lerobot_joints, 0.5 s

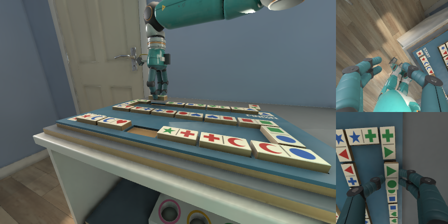R joints 125 18 -73 51 -90 94 -105, 589 87 66, 1 0 -100, 96 -27 1, 25, tips 0 -22 145, 12 20 146, -12 20 147. L joints 144 118 -83 124 -63 109 -14, 345 391 217, 0 1 -100, 60 -80 -1, 45, tips 0 31 145, 12 -30 147, -12 -30 147. Torso joints 321. Base. Head 6 17. Camera 181 9 127, 95 10 -30, 10 -99 0
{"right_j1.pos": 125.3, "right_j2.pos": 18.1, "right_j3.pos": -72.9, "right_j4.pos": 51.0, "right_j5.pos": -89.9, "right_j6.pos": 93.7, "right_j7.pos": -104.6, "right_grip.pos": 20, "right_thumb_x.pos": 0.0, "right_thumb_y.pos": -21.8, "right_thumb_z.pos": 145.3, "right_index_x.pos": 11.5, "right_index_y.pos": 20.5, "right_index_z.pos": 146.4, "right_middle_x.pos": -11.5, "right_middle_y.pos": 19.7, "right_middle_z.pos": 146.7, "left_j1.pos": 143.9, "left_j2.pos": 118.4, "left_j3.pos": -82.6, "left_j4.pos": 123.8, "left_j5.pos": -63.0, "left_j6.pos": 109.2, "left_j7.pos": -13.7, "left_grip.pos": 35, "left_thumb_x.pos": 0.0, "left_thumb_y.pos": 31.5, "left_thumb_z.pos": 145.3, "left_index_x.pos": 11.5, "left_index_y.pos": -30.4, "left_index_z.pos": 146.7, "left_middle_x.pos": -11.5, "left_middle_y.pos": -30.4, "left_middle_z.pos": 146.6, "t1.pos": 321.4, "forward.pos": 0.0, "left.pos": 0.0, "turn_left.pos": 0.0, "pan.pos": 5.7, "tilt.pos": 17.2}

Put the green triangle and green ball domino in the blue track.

{"right_j1.pos": 123.8, "right_j2.pos": 18.4, "right_j3.pos": -73.4, "right_j4.pos": 52.6, "right_j5.pos": -90.6, "right_j6.pos": 92.3, "right_j7.pos": -105.1, "right_grip.pos": 8, "right_thumb_x.pos": 0.0, "right_thumb_y.pos": -10.6, "right_thumb_z.pos": 141.7, "right_index_x.pos": 11.5, "right_index_y.pos": 13.5, "right_index_z.pos": 144.2, "right_middle_x.pos": -11.5, "right_middle_y.pos": 11.3, "right_middle_z.pos": 144.4, "left_j1.pos": 144.0, "left_j2.pos": 118.4, "left_j3.pos": -82.6, "left_j4.pos": 123.8, "left_j5.pos": -63.0, "left_j6.pos": 109.2, "left_j7.pos": -13.7, "left_grip.pos": 36, "left_thumb_x.pos": 0.0, "left_thumb_y.pos": 32.1, "left_thumb_z.pos": 145.2, "left_index_x.pos": 11.5, "left_index_y.pos": -30.8, "left_index_z.pos": 146.6, "left_middle_x.pos": -11.5, "left_middle_y.pos": -30.2, "left_middle_z.pos": 146.7, "t1.pos": 321.4, "forward.pos": 0.0, "left.pos": 0.0, "turn_left.pos": 0.0, "pan.pos": 5.6, "tilt.pos": 17.3}
